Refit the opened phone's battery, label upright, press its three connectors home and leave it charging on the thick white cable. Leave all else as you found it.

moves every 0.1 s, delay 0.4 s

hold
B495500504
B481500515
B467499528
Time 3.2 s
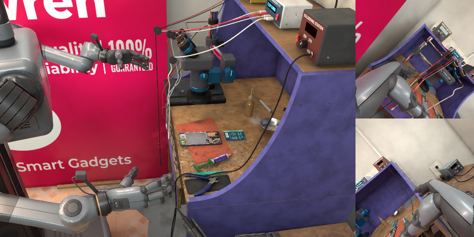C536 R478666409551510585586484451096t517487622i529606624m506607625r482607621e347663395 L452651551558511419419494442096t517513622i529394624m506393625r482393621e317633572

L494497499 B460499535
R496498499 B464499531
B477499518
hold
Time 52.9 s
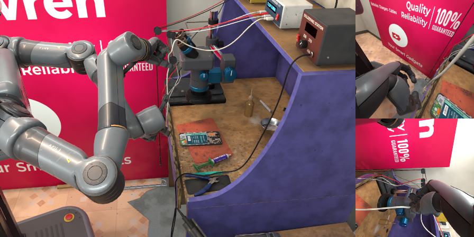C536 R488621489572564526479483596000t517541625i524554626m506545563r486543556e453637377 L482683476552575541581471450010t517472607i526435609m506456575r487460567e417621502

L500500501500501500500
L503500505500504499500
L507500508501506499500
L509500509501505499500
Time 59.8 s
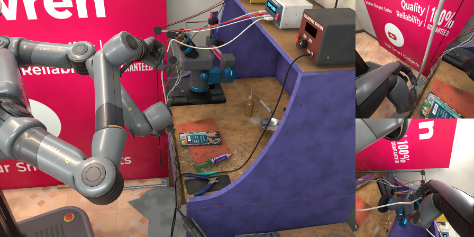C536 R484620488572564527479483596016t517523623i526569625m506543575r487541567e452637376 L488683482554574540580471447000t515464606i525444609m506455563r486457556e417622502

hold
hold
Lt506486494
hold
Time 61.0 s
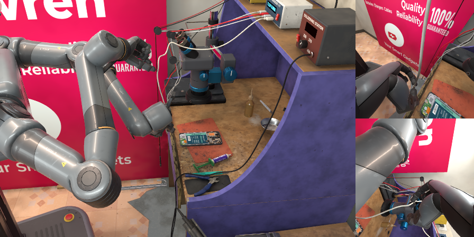C536 R474620487572565526480483596015t517524623i525569624m506543575r487541567e452637375 L488683482554574540580471447000t516464607i525444609m506455563r486457556e417622502

R508503504t501503500i500497500m500499500
Rt500499501i500500501m500500501r500500501
R500500500t500502500i500498500m500500499
Rt500501500i500499500m500500501
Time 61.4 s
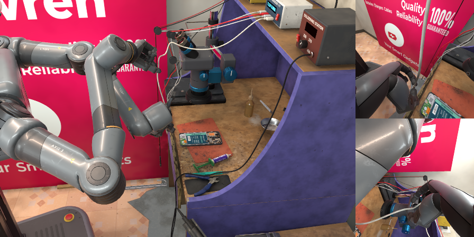C536 R479625492572565526480483596011t517527623i525566624m506544574r487540566e454640379 L488683482554574540580471447000t516464607i525444609m506455563r486457556e417622502

Rt500505500i500495500
hold
Rt500504500i500495500 Lt506486493i499517487
Rt500504500i500495500m500500499
Rt500504500i500495500
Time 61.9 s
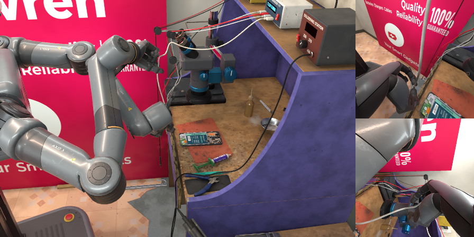C536 R480625493572564526479483596010t517528623i525565625m506544575r487540567e454640379 L488683482554574540580471447000t516464607i525444609m506455563r486457556e417622502

Rt500504500i500495500
Rt500504500i500494500
Rt500505500i500494500
Rt500505500
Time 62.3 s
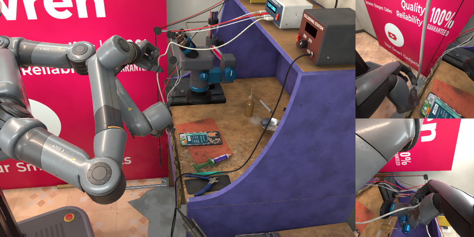C536 R480625493572564526479483596001t517533624i525559625m506544575r487540567e454640379 L488683482554574540580471447000t516464607i525444609m506455563r486457556e417622502

R500500499t499505500i499493498
R501501493t500506500 L499501500
R503502486i500496499 L497502500
R505504478t501508497i500492497r500500499 L495503500
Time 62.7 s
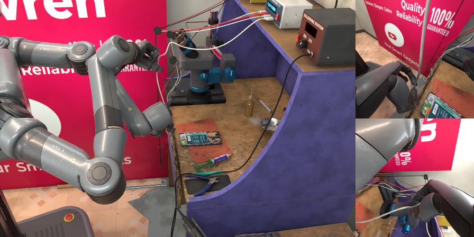C536 R480625493572564526479483596000t517538624i524553626m506544575r487540567e454640379 L488683482554574540580471447000t516464607i525444609m506455563r486457556e417622502

R506506475t501512496i499487495m500500497r500500497 L494505499
R507512478t502514495i499484494 L492511500
R508519484t501513495m500500497r500500497 L490518501
R508524495m500500497r500500497 L490523503
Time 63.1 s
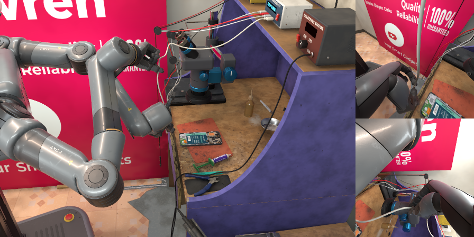C536 R481626488572564527479483596000t517539625i524552626m506544575r487540567e450640373 L487684482554574540580471447000t516465607i525444609m506455563r486457556e417622504

R507526505m500500497r500500497 L491525503
R505523508m500500497r500500497 L492523502
R503518506m500500497r500500497 L494517501
R501509503m500500497 L497508500
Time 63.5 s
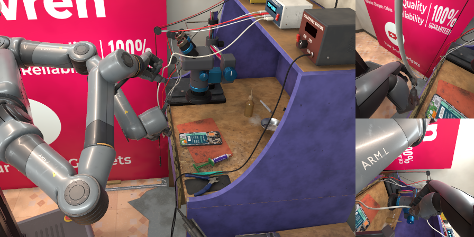C536 R484632480572564527479483596000t516539624i524550625m506544571r487540563e443643365 L483690482554574540580471447000t516464607i525444609m506455563r486457556e417625506

Rm500500497r500501497 L499502500
Rm500500497
Rm500501498
R500500500r500501499
